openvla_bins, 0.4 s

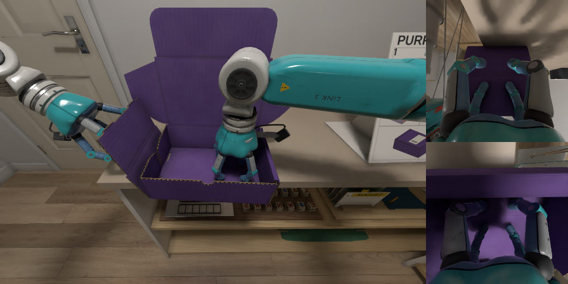R 46 63 368, -1 75 66, -75 43 -50, 51, tips 0 -33 123, 33 0 123, 0 32 123, -33 0 123. L -187 -1 328, 73 54 42, -44 -9 89, 52, tips 0 33 123, 33 0 123, 0 -33 123, -33 0 123. Base. Head 0 41. Camera 305, 0 -75 -66

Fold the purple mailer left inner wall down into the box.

128 128 128 128 128 128 106 128 128 128 128 128 128 128 129 128 128 128 128 168 127 125 130 124 133 106 128 128 128 128 128 128 128 128 128 128 128 128 128 128 128 128 128
